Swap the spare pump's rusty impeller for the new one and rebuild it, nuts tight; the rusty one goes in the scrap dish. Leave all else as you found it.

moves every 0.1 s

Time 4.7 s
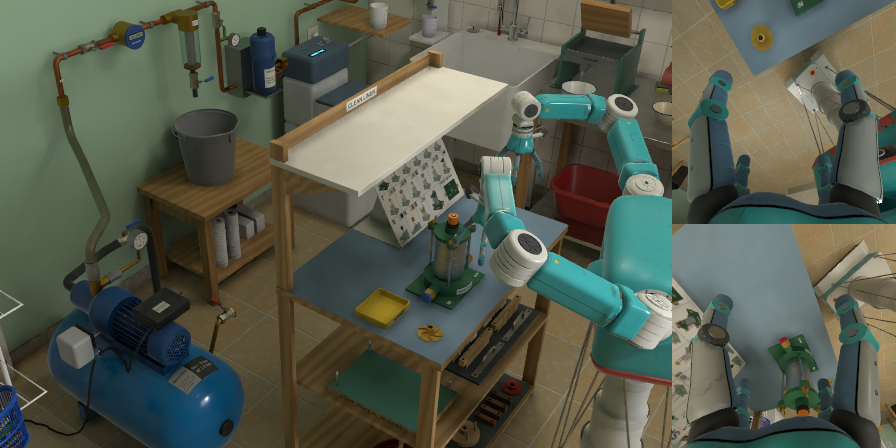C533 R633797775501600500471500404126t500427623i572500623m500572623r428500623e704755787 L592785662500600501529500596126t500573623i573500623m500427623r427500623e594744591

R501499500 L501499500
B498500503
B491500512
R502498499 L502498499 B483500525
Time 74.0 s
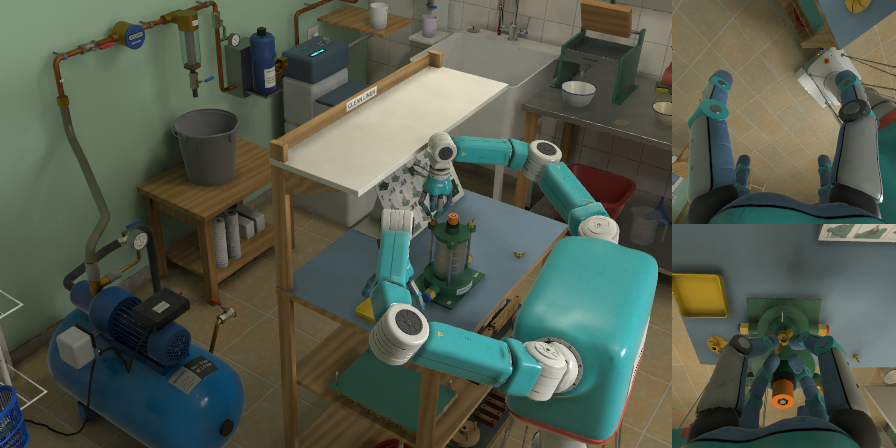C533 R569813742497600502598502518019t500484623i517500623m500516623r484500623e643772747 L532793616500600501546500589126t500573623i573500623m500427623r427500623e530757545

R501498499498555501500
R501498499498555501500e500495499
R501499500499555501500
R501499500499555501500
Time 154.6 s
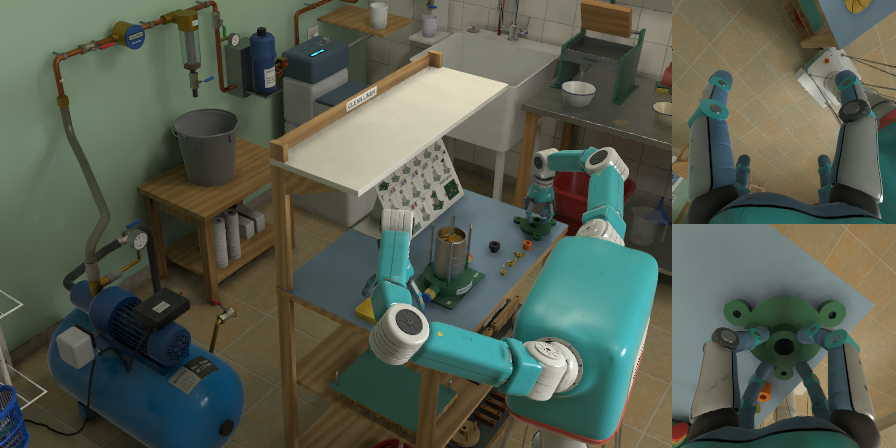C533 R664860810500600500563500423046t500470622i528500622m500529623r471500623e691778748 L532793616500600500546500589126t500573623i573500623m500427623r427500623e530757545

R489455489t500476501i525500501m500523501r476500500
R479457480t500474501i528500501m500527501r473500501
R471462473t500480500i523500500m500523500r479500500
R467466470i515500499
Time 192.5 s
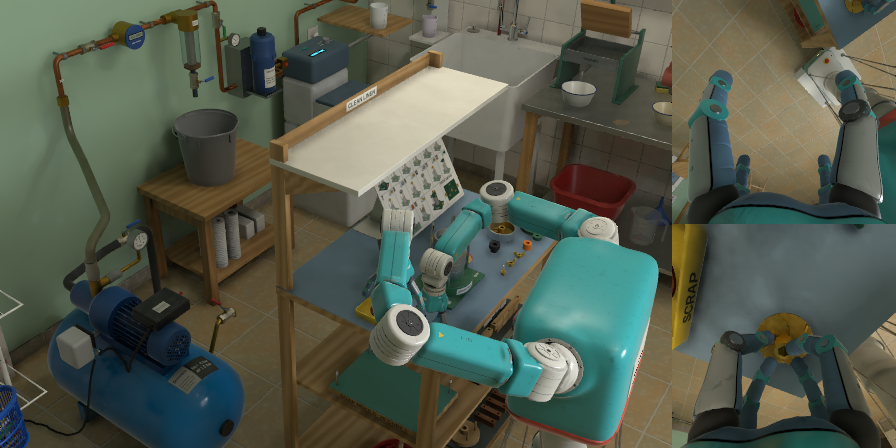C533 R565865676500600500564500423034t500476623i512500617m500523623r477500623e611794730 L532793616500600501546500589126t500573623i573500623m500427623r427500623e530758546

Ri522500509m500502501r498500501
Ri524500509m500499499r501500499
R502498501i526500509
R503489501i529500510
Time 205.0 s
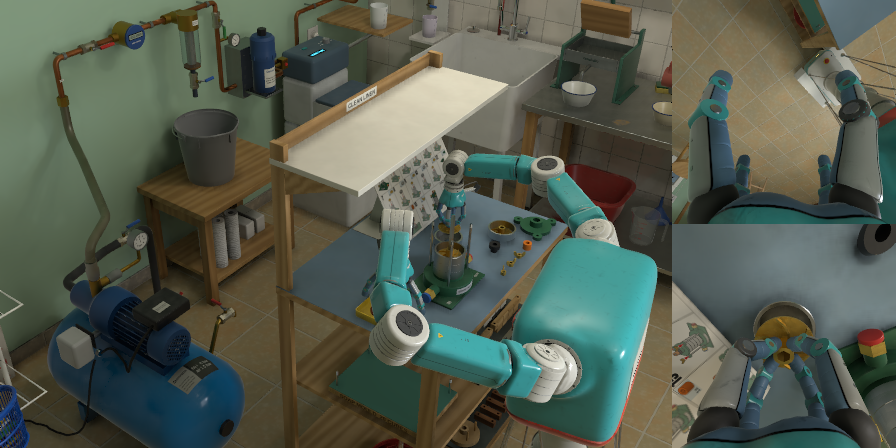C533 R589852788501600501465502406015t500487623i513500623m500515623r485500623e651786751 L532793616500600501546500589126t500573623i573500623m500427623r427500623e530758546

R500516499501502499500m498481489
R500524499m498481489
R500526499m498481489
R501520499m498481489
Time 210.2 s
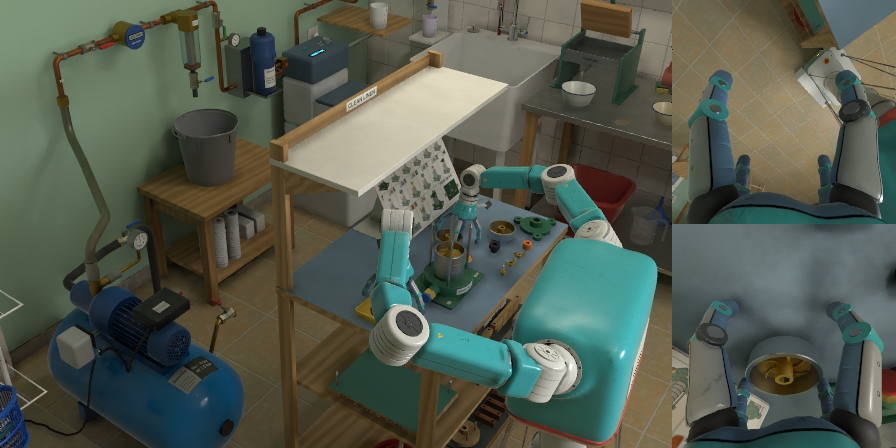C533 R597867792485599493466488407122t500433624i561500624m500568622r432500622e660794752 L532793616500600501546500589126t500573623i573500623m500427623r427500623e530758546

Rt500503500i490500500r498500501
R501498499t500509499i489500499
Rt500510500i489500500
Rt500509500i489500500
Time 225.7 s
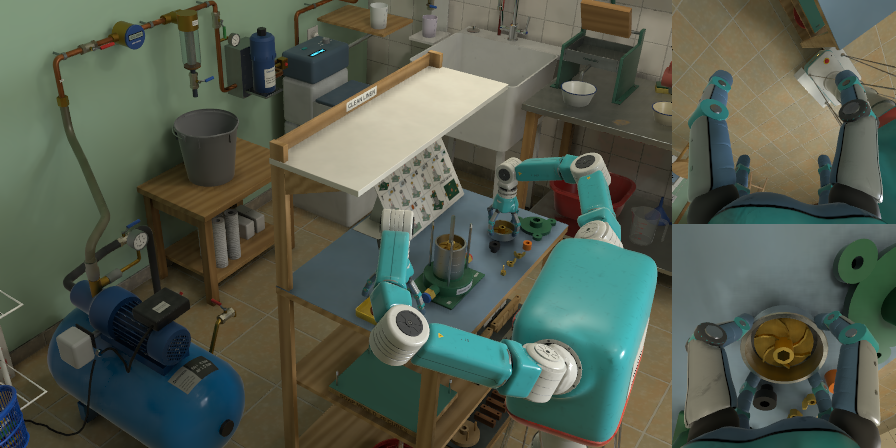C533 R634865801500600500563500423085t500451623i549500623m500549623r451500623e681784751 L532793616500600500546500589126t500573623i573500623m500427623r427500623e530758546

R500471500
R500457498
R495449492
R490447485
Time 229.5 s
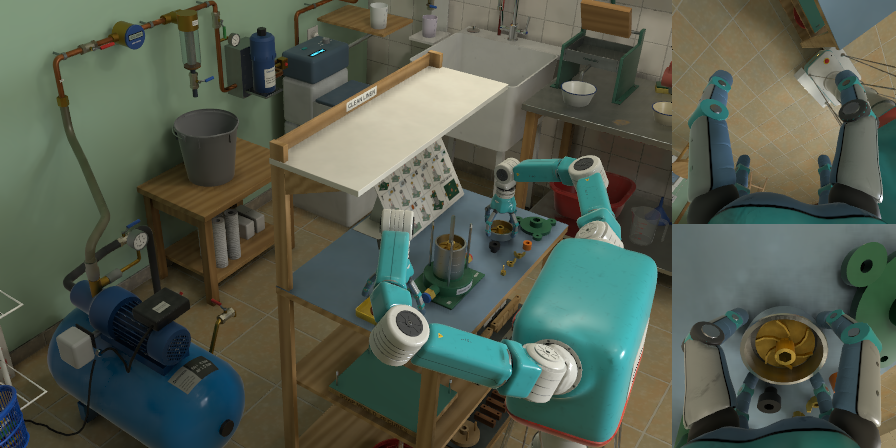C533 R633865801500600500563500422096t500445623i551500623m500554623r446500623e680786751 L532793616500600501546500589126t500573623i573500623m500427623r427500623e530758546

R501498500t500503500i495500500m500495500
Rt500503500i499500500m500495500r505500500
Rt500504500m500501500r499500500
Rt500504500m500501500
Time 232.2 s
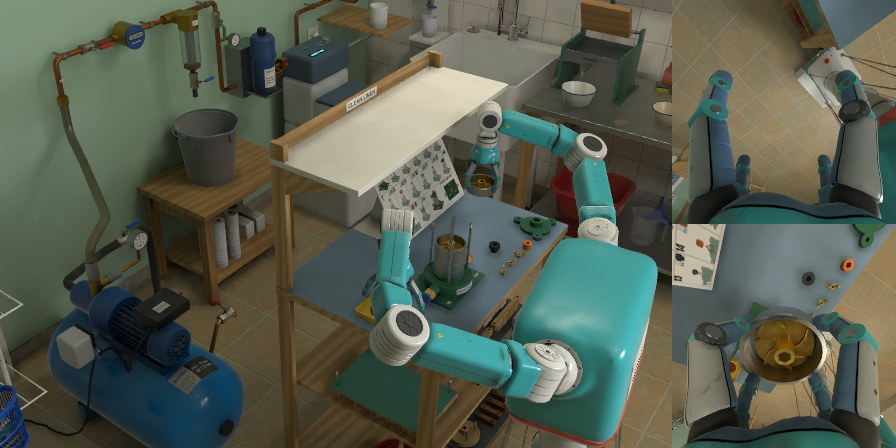C533 R604799762500600501560501420084t500452623i547500623m500549623r450500623e672767749 L532793616500600500546500589126t500573623i573500623m500427623r427500623e530758546

R468487459500501501500
R467493458e471495499
R467497458499501500500e469496498
R469498459e468498497
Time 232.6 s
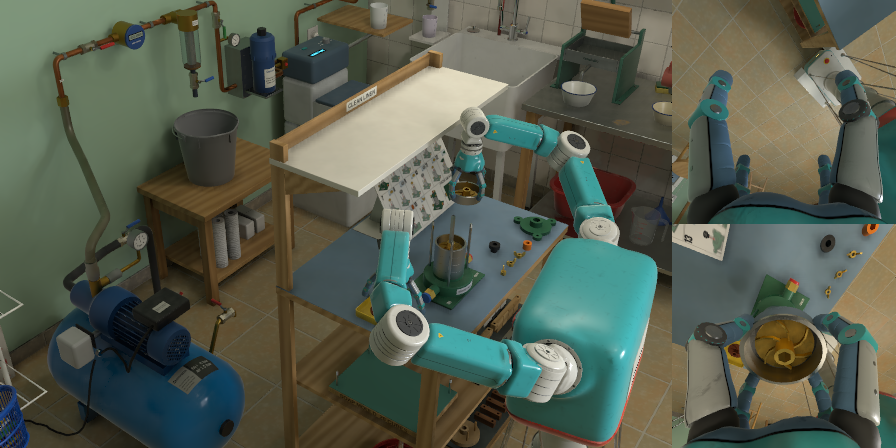C533 R590796744500600501559501420084t500452623i547500623m500549623r450500623e659765748 L532793616500600501546500589126t500573623i573500623m500427623r427500623e530758546

R474501466e471498496
R484507479
R493509489
R499505496
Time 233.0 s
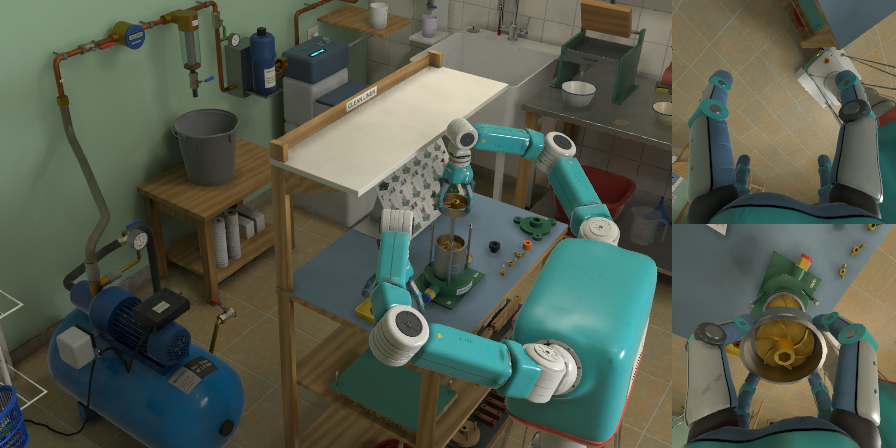C533 R582799733500600500559500419084t500452623i547500623m500549623r450500623e651766747 L532793616500600501546500589126t500573623i573500623m500427623r427500623e530758546

R501500499
hold
hold
R501502500
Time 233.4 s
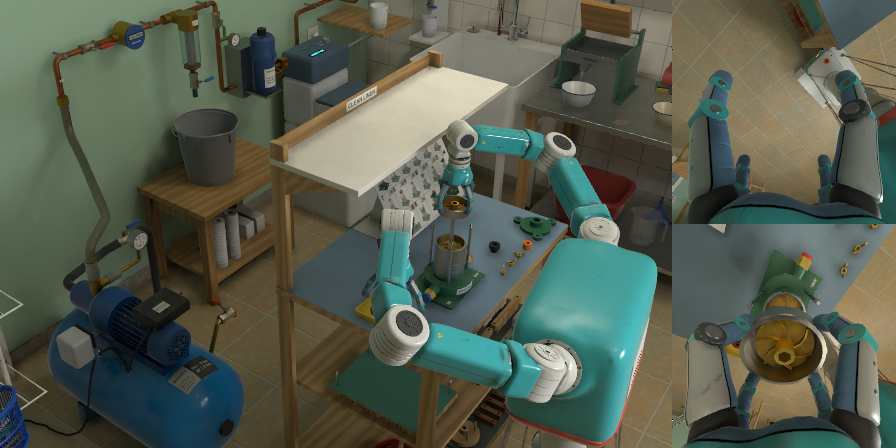C533 R582800733500600500559500419084t500452623i547500623m500549623r450500623e651766747 L532793616500600501546500589126t500573623i573500623m500427623r427500623e530758546

R501507501501500500500
R501510501
R501510500
R501510499i465499490m501464491r536499492
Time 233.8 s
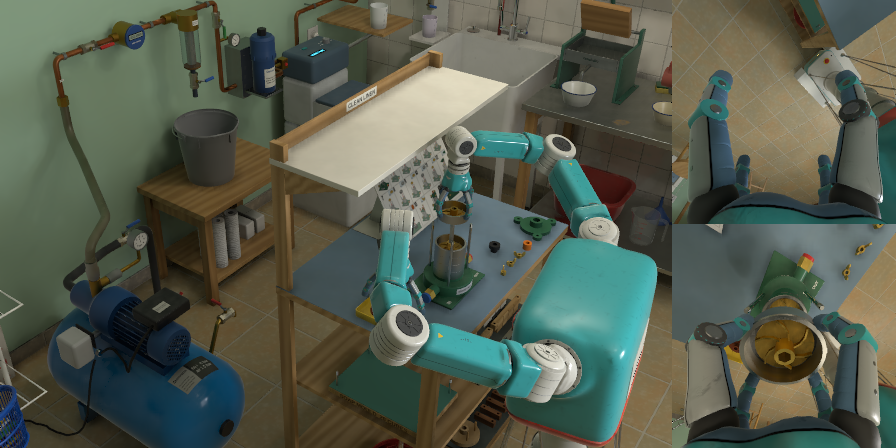C533 R582805734500600501559501419084t500452623i547500623m500549623r450500623e652768748 L532793616500600501546500589126t500573623i573500623m500427623r427500623e530758546

R501511499i465499490m501464491r536499492
R501513499i465499491m501465492r536499492
R501517499i465499491m501465492r536499492
R502524499i465499491m501464492r536499492
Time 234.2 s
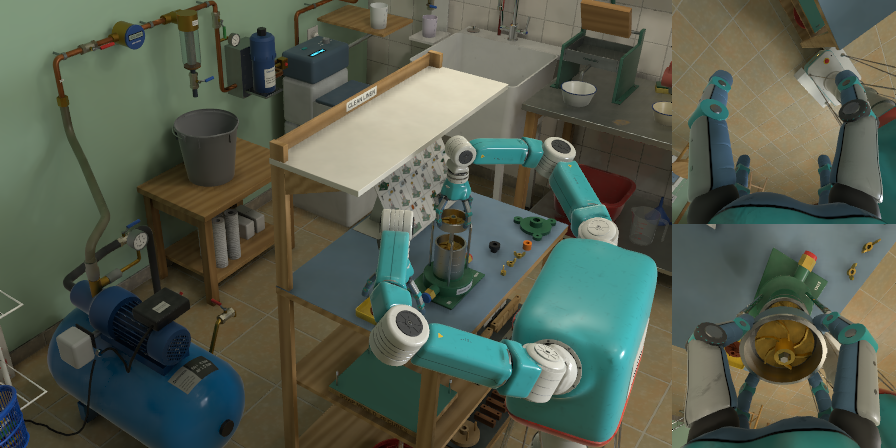C533 R582813734500600501559501419084t500452623i547500623m500549623r450500623e652770749 L532793616500600501546500589126t500573623i573500623m500427623r427500623e530758546

R502530499i465499491m501464492r536499492
R502528499i465499491m501465492r536499492
R501520499i465499491m501465492r536499492
R501510499i465499490m501465491r536499492
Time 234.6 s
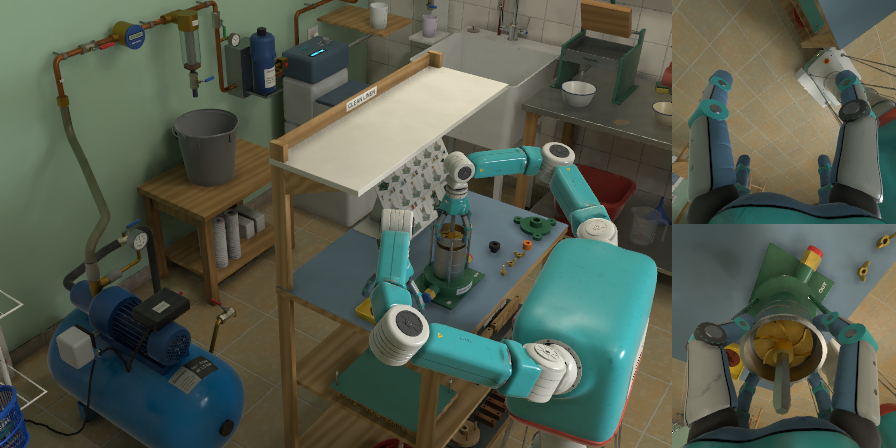C533 R582824733500600501559501419084t500452623i547500623m500549623r450500623e653775750 L532793616500600501546500589126t500573623i573500623m500427623r427500623e530758546

Ri465499490m501464491r536498492
Ri465499491m501464492r536498492
Ri465499491m501465492r536498492
Ri465498491m502465492r536498492
Ri465498491m502465492r536498492
R501498500i465498491m502465492r536498492
R501499500i465498490m502465491r536498492
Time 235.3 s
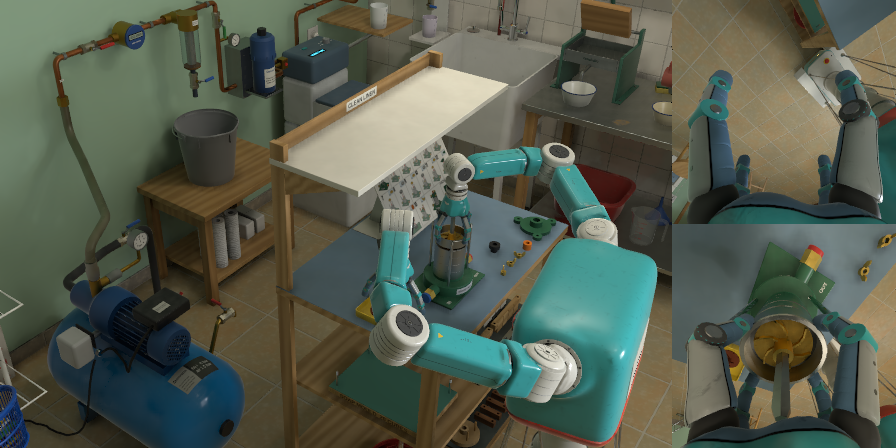C533 R582825733500600501559501419084t500452623i547500623m500549623r450500623e654775750 L532793616500600501546500589126t500573623i573500623m500427623r427500623e530758546

R501501499i465498490m502465491r536498492
R500502499i465498491m502465492r536498492
R500502499i465498491m502465492r536498492
R501501500i465498491m502465492r536498492
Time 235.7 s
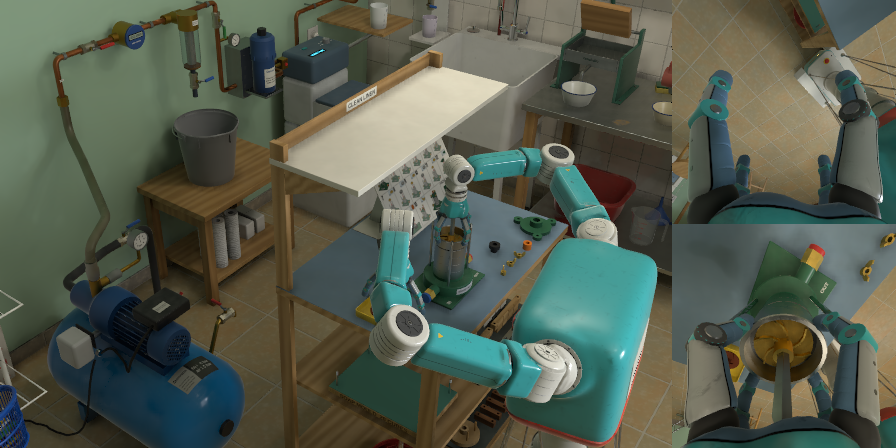C533 R582826733500600501559501419084t500452623i547500623m500549623r450500623e653776750 L532793616500600501546500589126t500573623i573500623m500427623r427500623e530758546

R501500500i465498491m502465492r536498492
Ri465498491m502465492r536498492
Ri465498491m502465492r536498492
Ri465498491m502465492r536498492
Ri465498491m502465492r536498492
R501499500t500512499i481499497m501481498r519499498
Rt500501500i500500501m500500501r500500501
Rt500498500i501500500m500501500r499500500
Rt500497500i502500500m500502500r498500500
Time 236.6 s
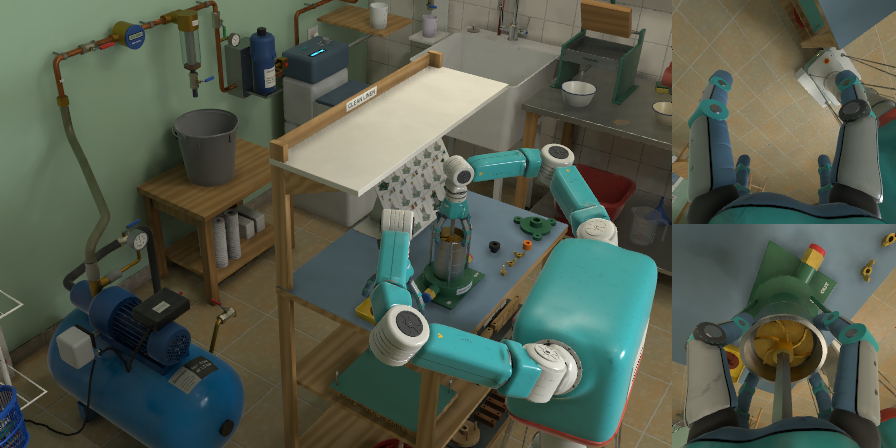C533 R582827733500600500559501419087t500450623i548500623m500551623r448500623e653776750 L532793616500600501546500589126t500573623i573500623m500427623r427500623e530758546

R501494499t500497500i503500500m500503500r497500500
R501485499t500492500i509500500m500507500r493500500
R501472499t500492500i510500500m500508500r491500500
R501458499m500506500r495500500
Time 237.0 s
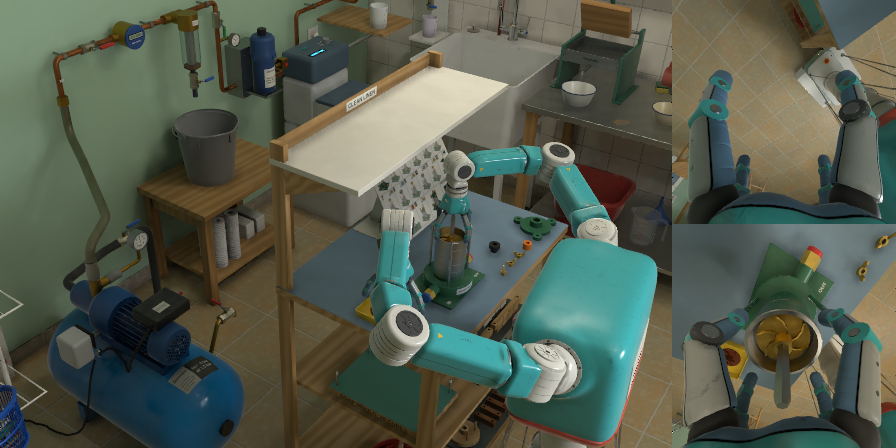C533 R582821733500600501559501419101t500443623i556500623m500557624r441500624e653774750 L532793616500600501546500589126t500573623i573500623m500427623r427500623e530758546

R503452500r499500500
R505452502
R512464509
R524480520
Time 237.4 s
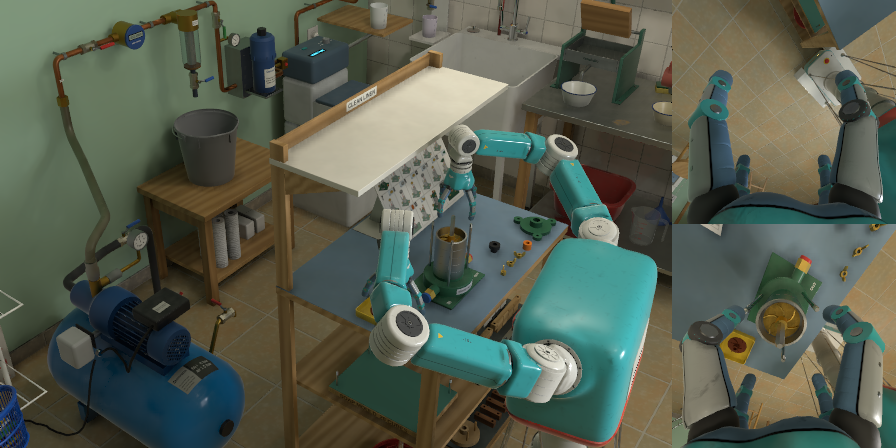C533 R584803735500600501559501419106t500441623i559500623m500560624r440500623e654768748 L532793616500600501546500589126t500573623i573500623m500427623r427500623e530758546

R535492528e535495501
R540497533500499499500
R540499533
R541503534
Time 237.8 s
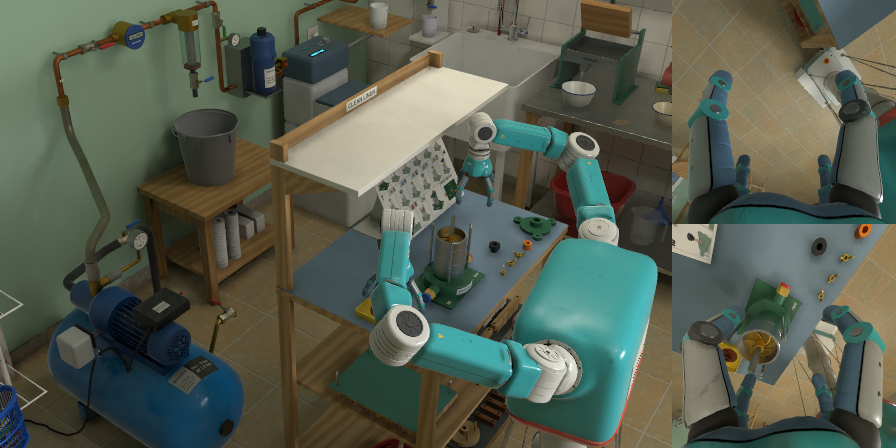C533 R600801750500600501560500420106t500440623i559500623m500560624r440500623e670767749 L532793616500600501546500589126t500573623i573500623m500427623r427500623e530758546

R541506534
R540510533500499500500
R538515532
R537520532
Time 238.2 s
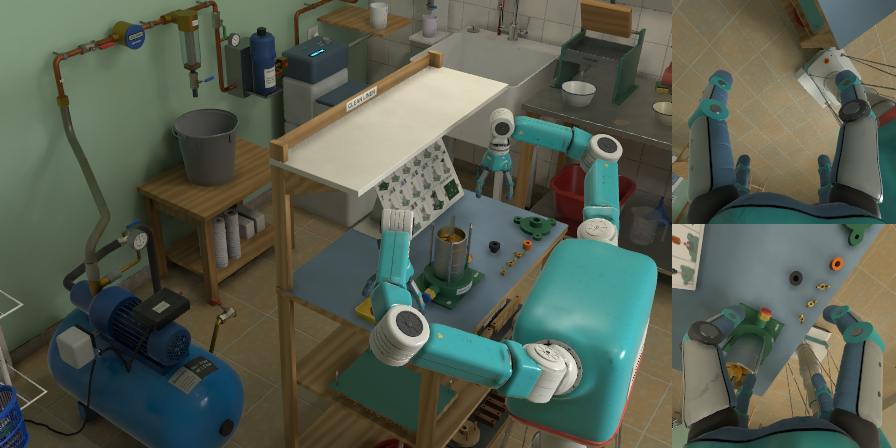C533 R616806765500600500561500420106t500440623i559500623m500560624r440500623e685767747 L532793616500600501546500589126t500573623i573500623m500427623r427500623e530758546

R535522531
R535524530500499500500
R534525529
R535526529
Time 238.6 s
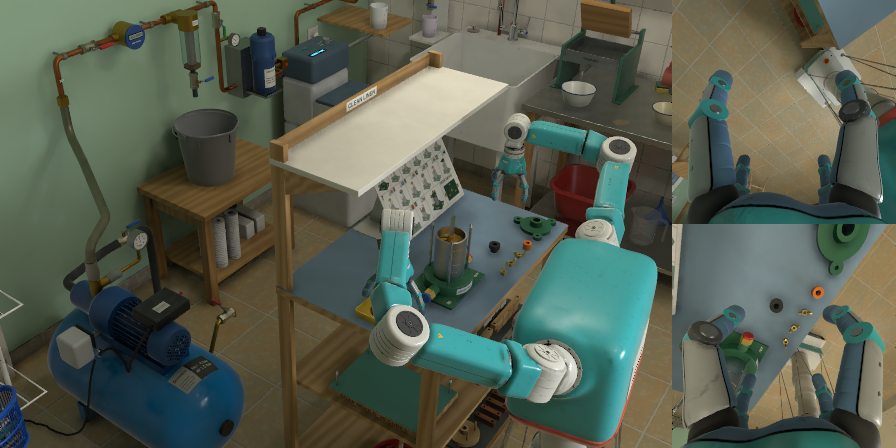C533 R631817779500600500561500421106t500440623i559500623m500560624r440500623e695767743 L532793616500600501546500589126t500573623i573500623m500427623r427500623e530758546

R535526529
R534526529501499500500
R534526529
R534526529
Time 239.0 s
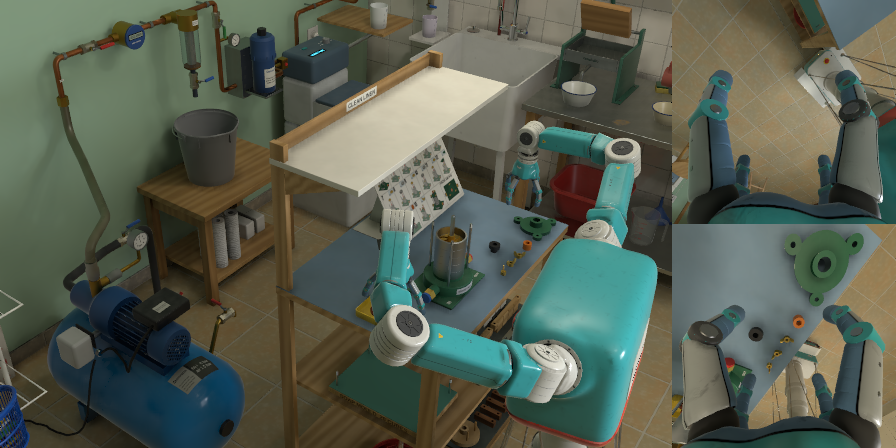C533 R644828790500600500562500422106t500440623i560500623m500560624r440500623e698768742 L532793616500600501546500589126t500573623i573500623m500427623r427500623e530758546

R534526530
R535526530
R532529527500499500500
R527533523
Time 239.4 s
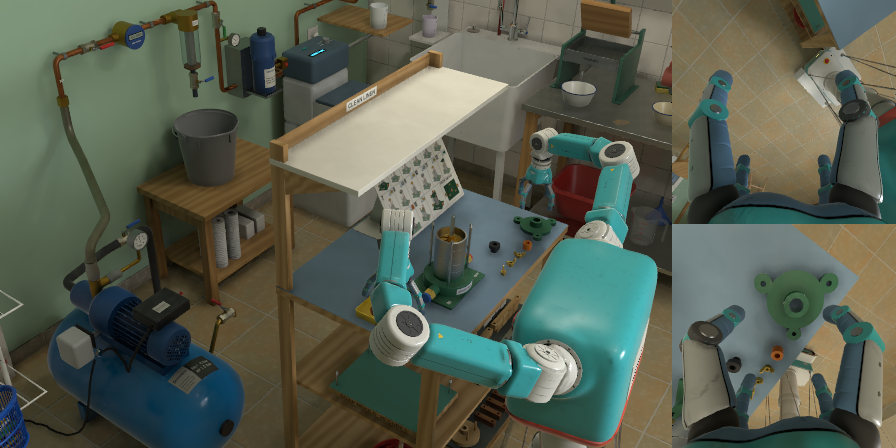C533 R658840804501600500562500422106t500440623i560500623m500560624r440500623e696772744 L532793616500600501546500589126t500573623i573500623m500427623r427500623e530758546

R518532516
R509526508
R504516502
R502506500
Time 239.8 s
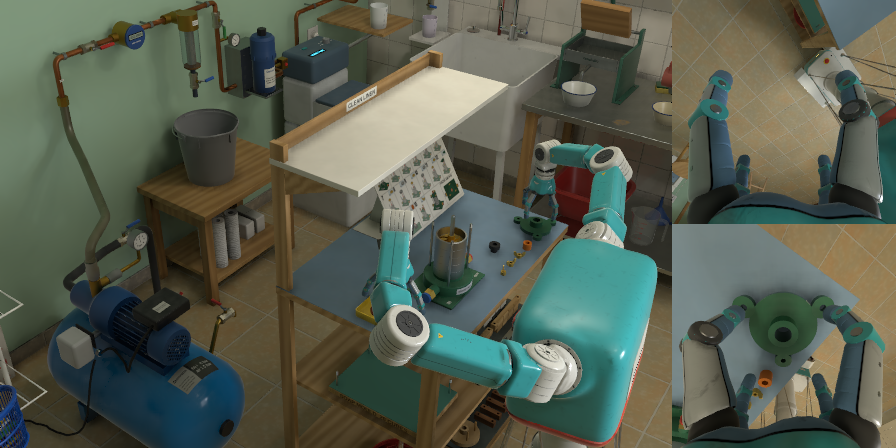C533 R665853810501600500563499422106t500440623i560500623m500560624r440500623e693777747 L532793616500600501546500589126t500573623i573500623m500427623r427500623e530758546

hold
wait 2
R500498500
R500502500t500510500i492500500m500493500r507500500
R499509500t500514500i488500500m500489500r511500500
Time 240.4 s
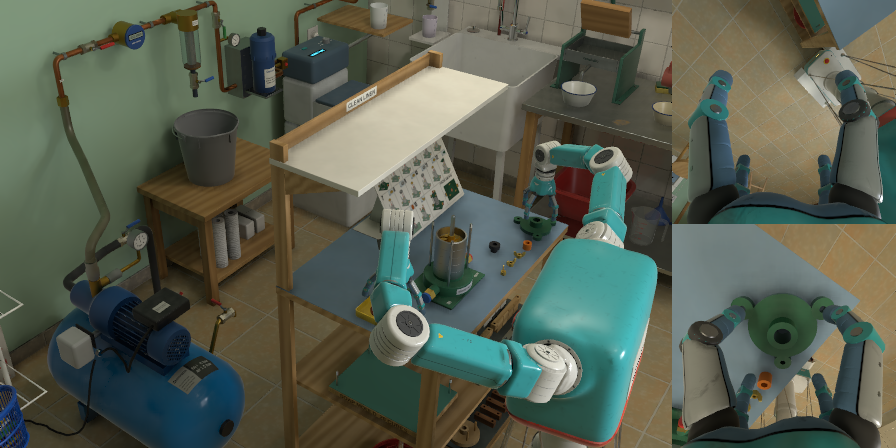C533 R665854810501600500563500422103t500442623i558500623m500559624r441500624e693777747 L532793616500600501546500589126t500573623i573500623m500427623r427500623e530758546

R499516500i488500500m500489500r511500500
R500521500500499501500i488500500m500489500r511500500
R500519500i488500500m500489500r511500500
R500513500t500502500i488500500m500489500r511500500
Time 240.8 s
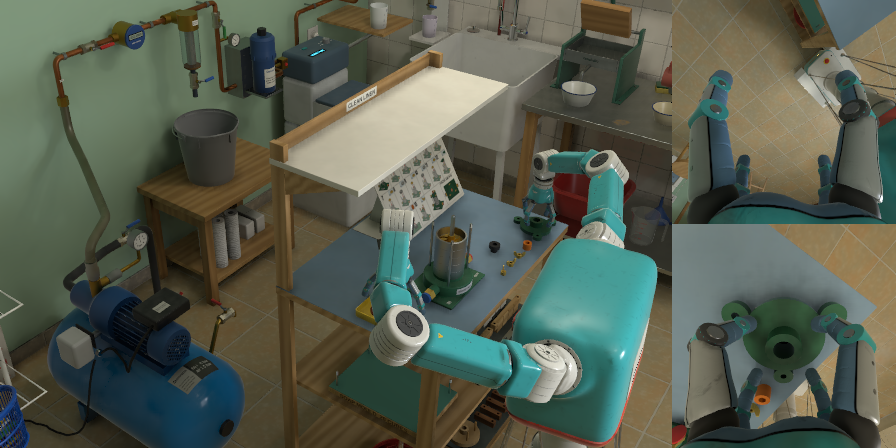C533 R665863810500600500564500423078t500454623i543500623m500545624r455500624e691781748 L532793616500600501546500589126t500573623i573500623m500427623r427500623e530758546

R500506500t500505500i495500500m500490500r510500500
Rt500508500i495500500m500495500r505500500
Rt500501500i498500500
R501499499t500510498i483500496m500484496r516500496
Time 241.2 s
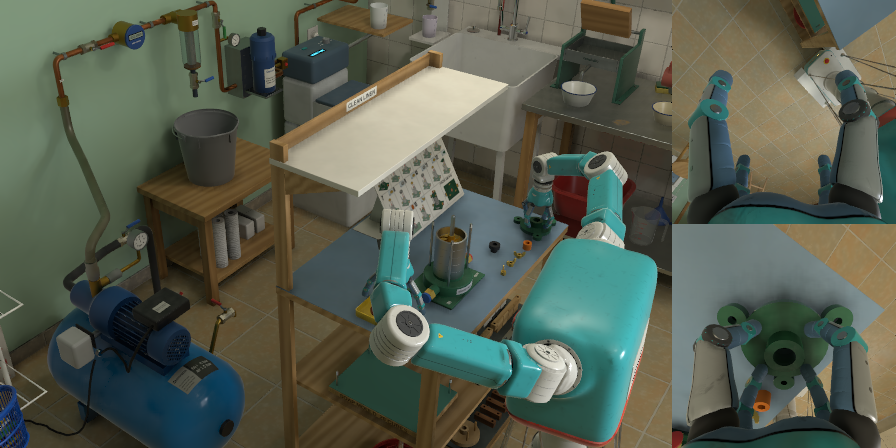C533 R664864810500600500563500423064t500460623i537500623m500537624r463500624e690782748 L532793616500600501546500589126t500573623i573500623m500427623r427500623e530758546

Rt500503500i498500500m500498500r502500500
Rt500505500
Rt500504501i498500501m500497501r503500501
Ri496500500m500495500r505500500
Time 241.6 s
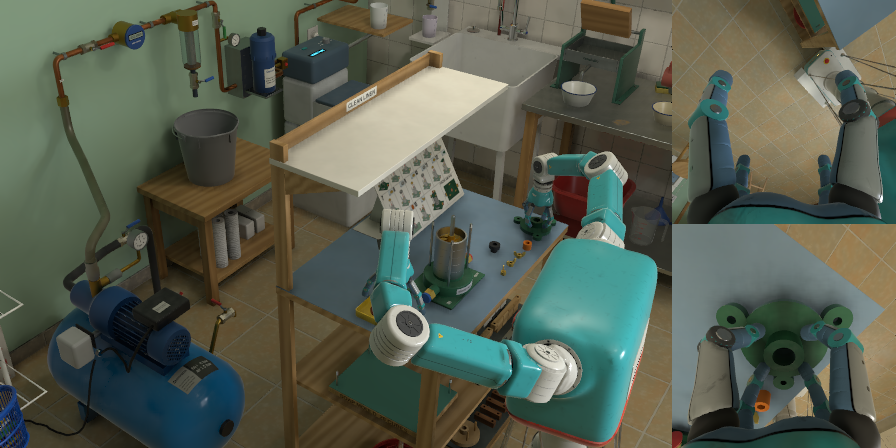C533 R665865810500600500563500423054t500466623i532500623m500533623r467500623e691782748 L532793616500600501546500589126t500573623i573500623m500427623r427500623e530758546

Rt500505500i495500500
Rt500505500i496500500m500495500r505500500
Rt500505500i496500500m500495500r505500500
Rt500505500i496500500m500495500r505500500
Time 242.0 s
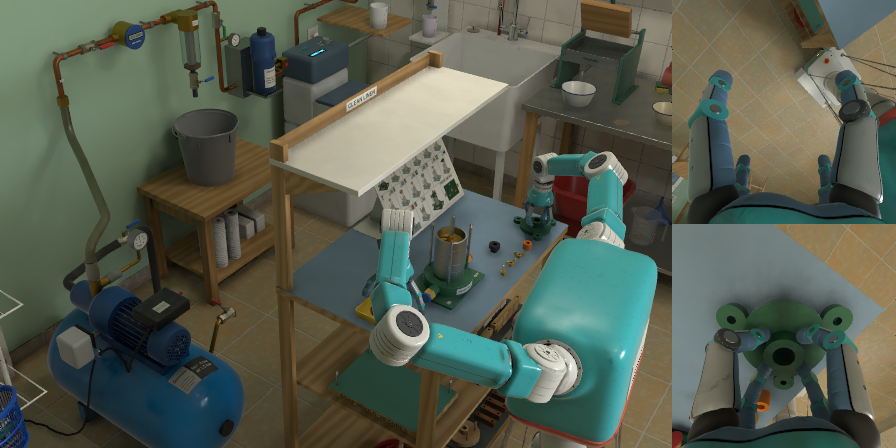C533 R665865810500600500563500423041t500472623i526500623m500526623r474500623e691782748 L532793616500600501546500589126t500573623i573500623m500427623r427500623e530758546

Rt500505500i496500500m500500499r500500499
Rt500503500i501500500
Rt500511496i485500494m500482493r517500493
Rt500519490i472500485m500469484r530500485
Rm500470485
Rt500519490i472500485m500470484r529500485
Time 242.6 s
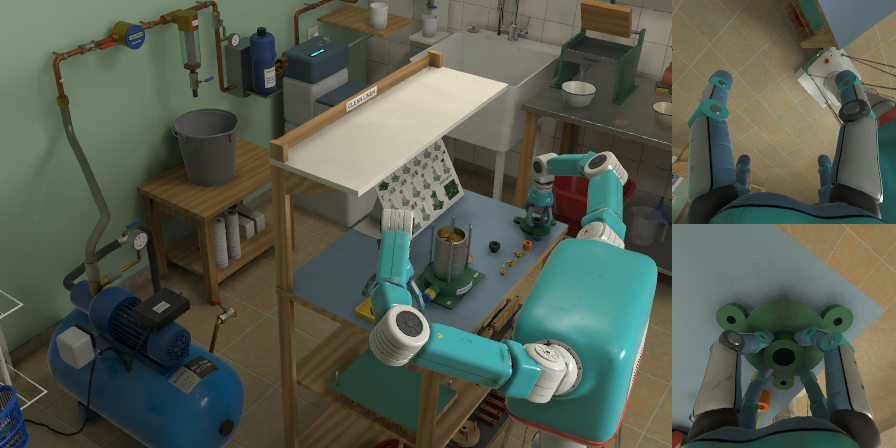C533 R665865810500600500564500423035t500476622i524500622m500525623r476500622e691782748 L532793616500600501546500589126t500573623i573500623m500427623r427500623e530758546

R500496500t500521489i469500482m500467481r531500482
R501491500t500523487i467500479m500465478r534500479
R500479500t500524486i465500477m500463476r536500477
R500463499
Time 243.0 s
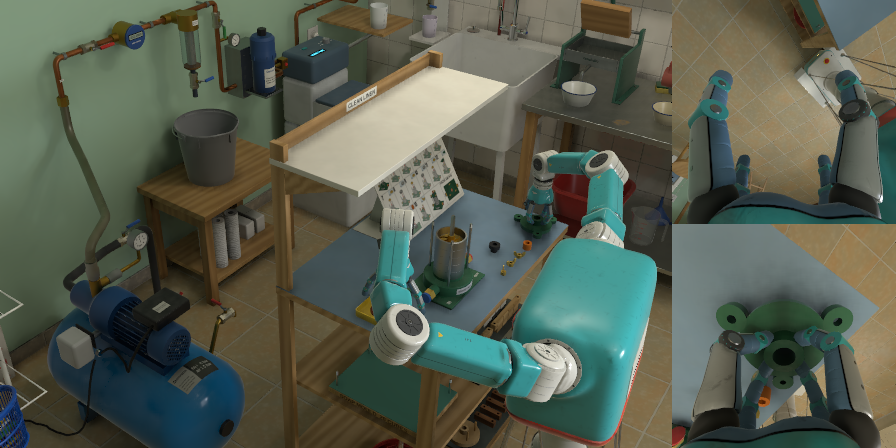C533 R664863810500600499564500423035t500476622i523500622m500524622r476500622e691781748 L532793616500600500546500589126t500573623i573500623m500427623r427500623e530758546

R495451494
R487446486
R477449478
R471457473
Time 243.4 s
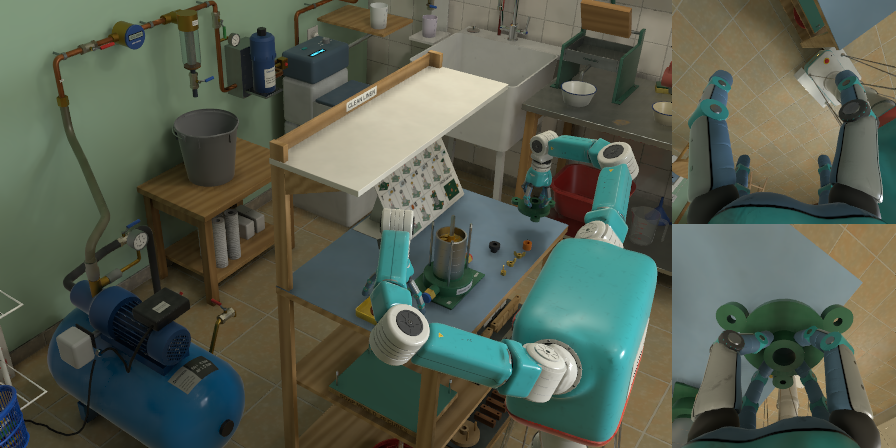C533 R659843805500600500563500423035t500476622i523500622m500524623r476500622e696772744 L532793616500600500546500589126t500573623i573500623m500427623r427500623e530758546

R468462470
R468463470
R467463469
R467463469
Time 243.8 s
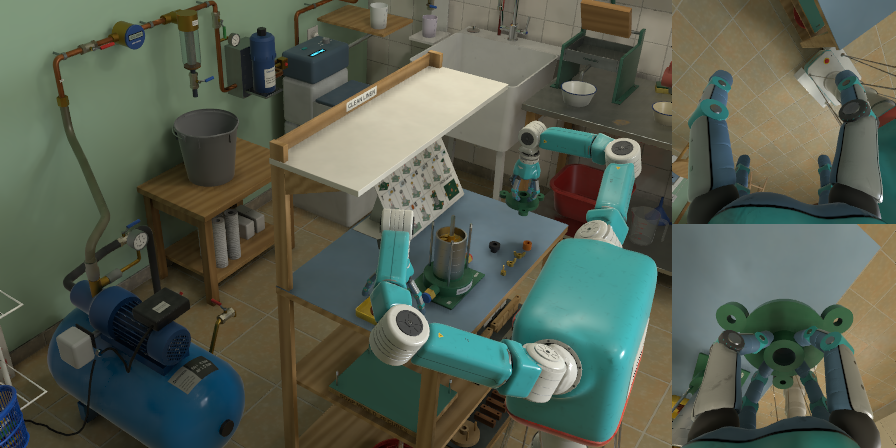C533 R645828792500600500563500423035t500476622i523500622m500524623r476500622e698768742 L532793616500600500546500589126t500573623i573500623m500427623r427500623e530758546

R467464469i465501477m500464477r535501478
R467464470
R467463469
R467463469
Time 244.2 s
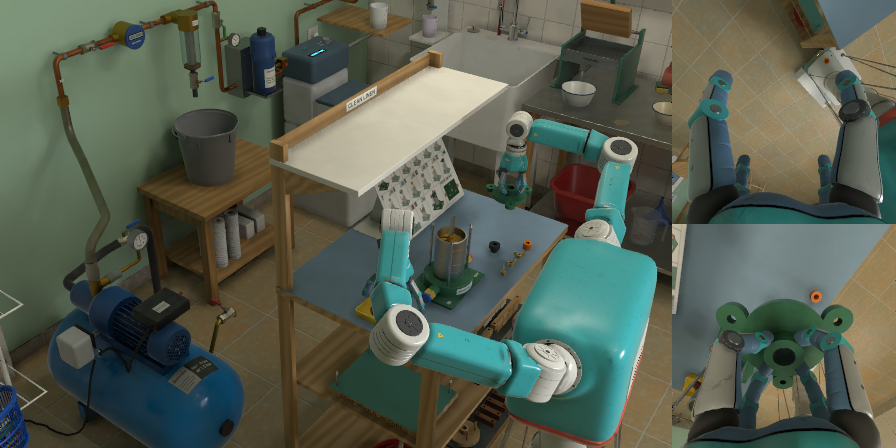C533 R631814779500600500563501423035t500476622i523500622m500524623r476500622e695767743 L532793616500600500546500589126t500573623i573500623m500427623r427500623e530758546

R467464469
R467465470i465501477r535501478
R466468468i465501477r535501478e472497508
R464472466i465501477r535501478e470497507
